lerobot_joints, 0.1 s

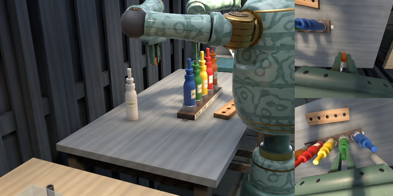R joints 106 16 -98 97 -110 101 -151, 428 -26 265, 0 0 -100, -32 95 0, 16. L joints 104 51 -92 110 136 -114 105, 432 230 291, 1 -1 -100, -14 99 -1, 16. Torso joints 418. Base. Camera -563 1154 593, 71 -62 -32, -67 -74 -5
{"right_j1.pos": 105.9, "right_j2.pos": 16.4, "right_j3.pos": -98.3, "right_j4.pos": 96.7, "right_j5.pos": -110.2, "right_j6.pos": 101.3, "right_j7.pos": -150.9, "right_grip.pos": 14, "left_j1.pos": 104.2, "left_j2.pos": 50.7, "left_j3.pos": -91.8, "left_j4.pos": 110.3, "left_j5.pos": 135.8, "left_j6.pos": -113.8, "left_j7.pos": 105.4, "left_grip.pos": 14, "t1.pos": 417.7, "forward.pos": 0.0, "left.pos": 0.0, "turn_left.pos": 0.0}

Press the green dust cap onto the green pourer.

{"right_j1.pos": 104.7, "right_j2.pos": 16.3, "right_j3.pos": -98.8, "right_j4.pos": 97.1, "right_j5.pos": -111.0, "right_j6.pos": 100.1, "right_j7.pos": -150.0, "right_grip.pos": 0, "left_j1.pos": 104.2, "left_j2.pos": 50.7, "left_j3.pos": -91.8, "left_j4.pos": 110.3, "left_j5.pos": 135.8, "left_j6.pos": -113.8, "left_j7.pos": 105.4, "left_grip.pos": 0, "t1.pos": 417.7, "forward.pos": 0.0, "left.pos": 0.1, "turn_left.pos": 0.0}
